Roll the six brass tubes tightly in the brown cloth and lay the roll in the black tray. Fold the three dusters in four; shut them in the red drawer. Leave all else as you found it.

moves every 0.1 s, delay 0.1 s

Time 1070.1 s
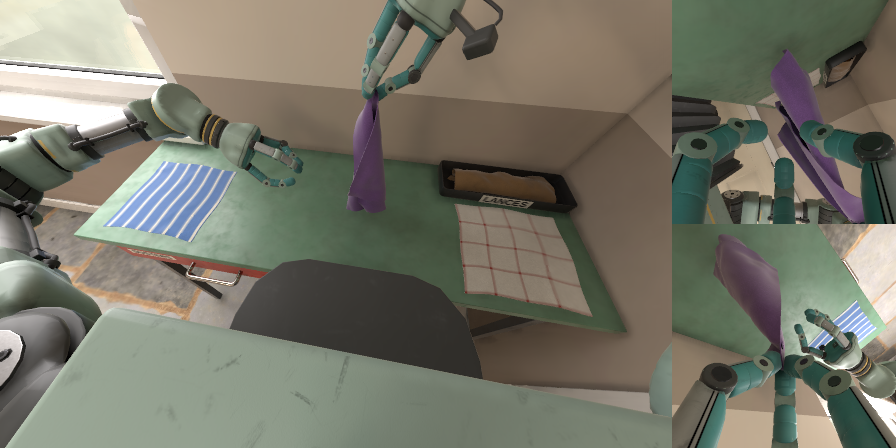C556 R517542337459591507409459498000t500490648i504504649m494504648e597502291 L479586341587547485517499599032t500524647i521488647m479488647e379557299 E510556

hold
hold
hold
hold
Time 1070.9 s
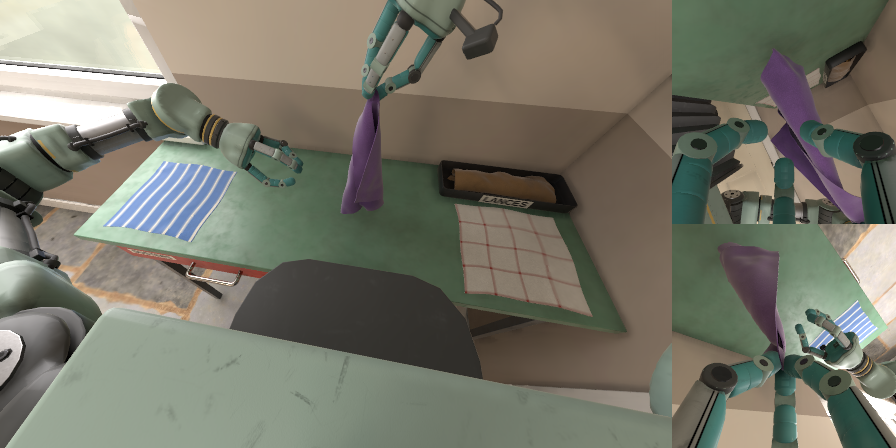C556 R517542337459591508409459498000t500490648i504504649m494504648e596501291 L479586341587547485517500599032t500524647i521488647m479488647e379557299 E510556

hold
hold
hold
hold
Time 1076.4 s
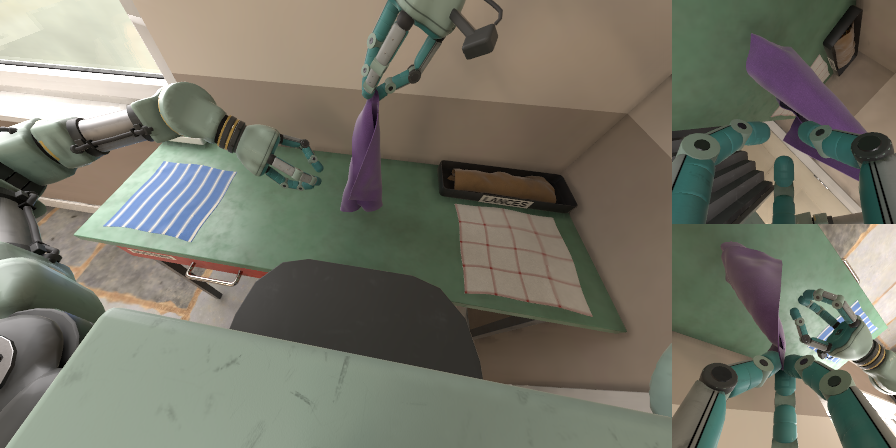C556 R517542337459591508409459498000t500490648i504504649m494504648e596501291 L491583332583555493533461586028t500522647i519489647m481489646e381555302 E510556

L520492484520508502500
L521493484520508502500
L520493485520508502500
L520494485520507502500
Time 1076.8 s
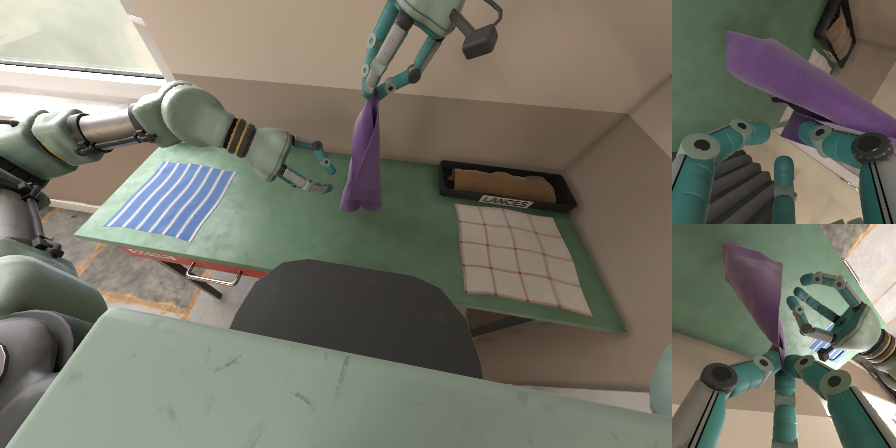C556 R517542337459591508409459498000t500490648i504504649m494504648e596501291 L497582328582558499540444572028t500522647i519489647m481489646e383552305 E510556

L517494486517506501500e512492511
L514495488514505501500e509492509
L509496492
hold
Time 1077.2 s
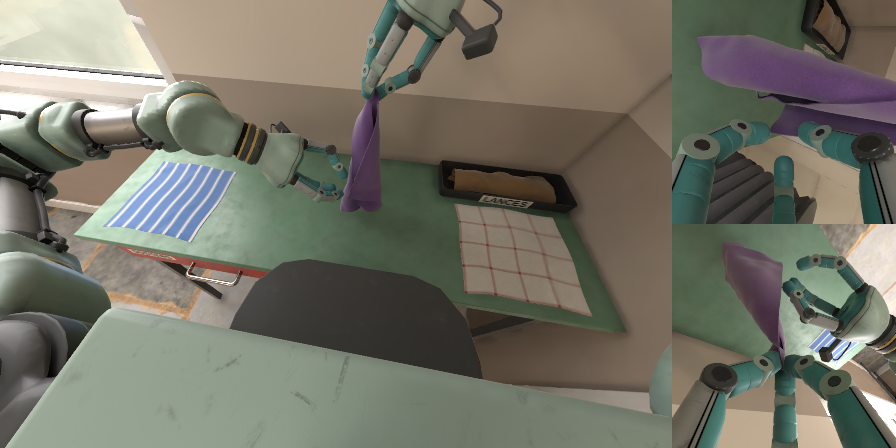C556 R517542337459591508409459498000t500490648i504504649m494504648e596501291 L503580324581559505546432557028t500522647i519489647m481489646e386550309 E510556

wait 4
L501499499
L502500499
hold
hold
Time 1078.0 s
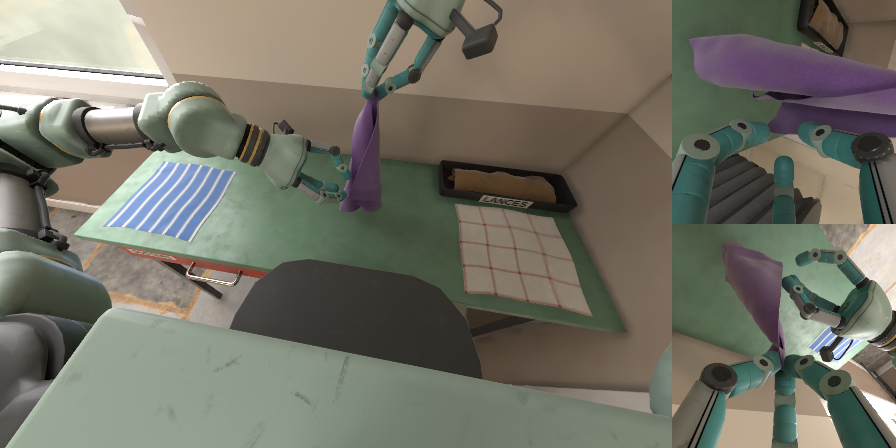C556 R517542337459591508409459498000t500490648i504504649m494504648e596501291 L504580323581559506547430554028t500522647i519489647m481489646e387549309 E510556

hold
hold
L503500499
L506502499
L510506499
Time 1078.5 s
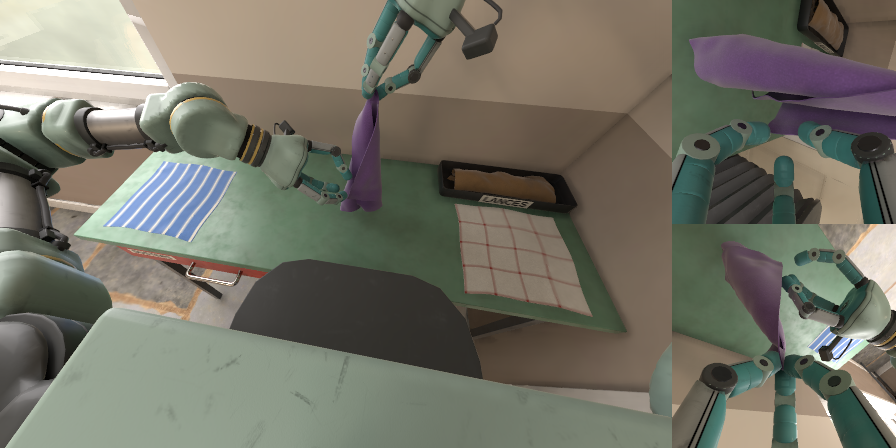C556 R517542337459591508409459498000t500490648i504504649m494504648e596501291 L504580323581559506547430554028t500522647i519489647m481489646e387549310 E510556

L513508500
L516510500
L516510500
L515509500
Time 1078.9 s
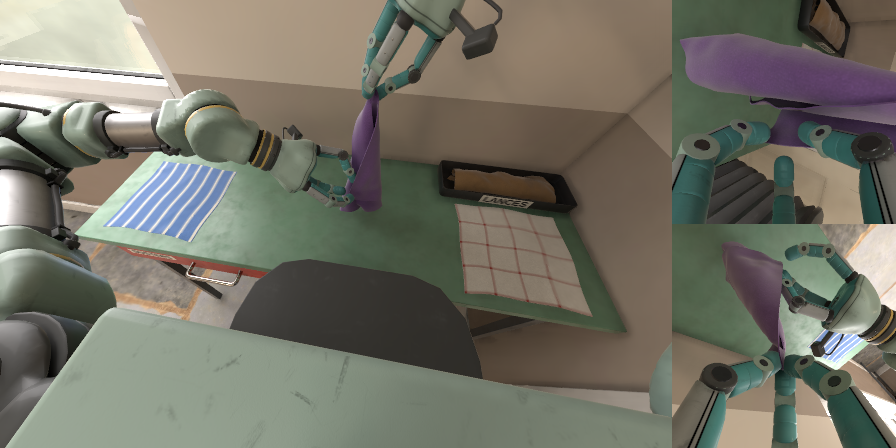C556 R517542337459591508409459498000t500490648i504504649m494504648e596501291 L508583324581559506547430554028t500522647i519489647m481489646e390551312 E510556

L511507500
L507504499
L504501499
hold
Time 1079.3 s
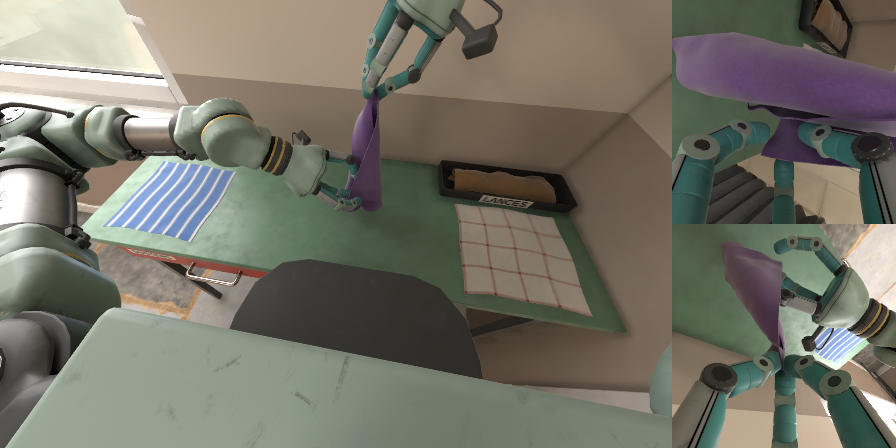C556 R517542337459591508409459498000t500490648i504504649m494504648e596501291 L511586324581559505547430554028t500522647i519489647m481489646e394552315 E510556

hold
hold
Lt500495500i497502500m503502500
Lt500494500i496503500m504502500
Lt500494500i496503500m504502500
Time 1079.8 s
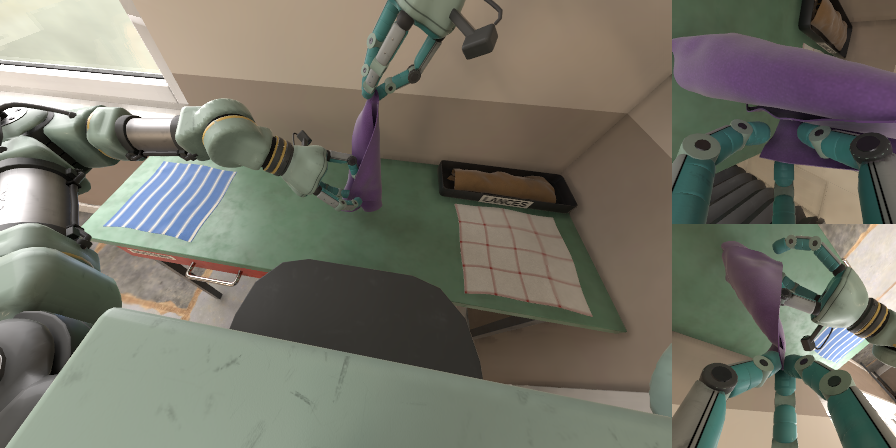C556 R517542337459591508409459498000t500490648i504504649m494504648e596501291 L512586324581559506547430554025t500520647i518490647m482490647e394553315 E510556

Lt500494500i495503500m504502500
Lt500494500i495503500m504503500
Lt500494500i495503500m504503500
Lt500494500i495503500m504503500
